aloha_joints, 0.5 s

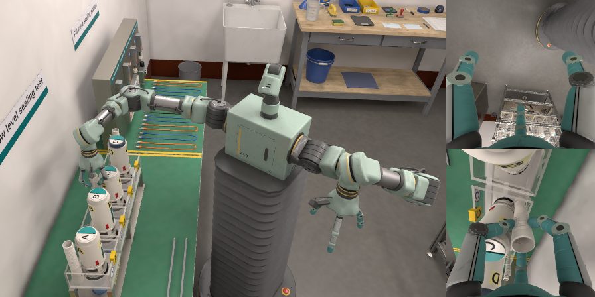R joints 97 71 -98 87 125 -107 120, 468 -515 305, 1 -2 -100, 34 -94 3, 25, tips 0 -18 144, 20 11 145, -17 12 145. L joints 153 75 -115 118 -120 149 -120, 303 398 527, 0 0 -100, -26 -97 0, 142, tips 0 82 147, 71 -41 147, -71 -41 147. Torso joints 491. Base. Camera 1158 539 1447, -65 -42 -63, -57 82 5
[2.662, 1.304, -2.012, 2.061, -2.098, 2.607, -2.097, 1.00, 0.000, 0.082, 0.147, 0.071, -0.041, 0.147, -0.071, -0.041, 0.147, 1.695, 1.241, -1.719, 1.512, 2.177, -1.863, 2.086, 0.18, 0.000, -0.018, 0.144, 0.020, 0.011, 0.145, -0.017, 0.012, 0.145, 0.491, 0.000, 0.000, 0.000]

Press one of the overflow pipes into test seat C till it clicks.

[2.663, 1.306, -2.012, 2.062, -2.099, 2.608, -2.097, 1.00, 0.000, 0.082, 0.147, 0.071, -0.041, 0.147, -0.071, -0.041, 0.147, 1.708, 1.244, -1.717, 1.515, 2.193, -1.882, 2.095, 0.29, 0.000, 0.021, 0.112, -0.028, -0.016, 0.094, 0.029, -0.016, 0.094, 0.491, 0.000, 0.000, 0.000]
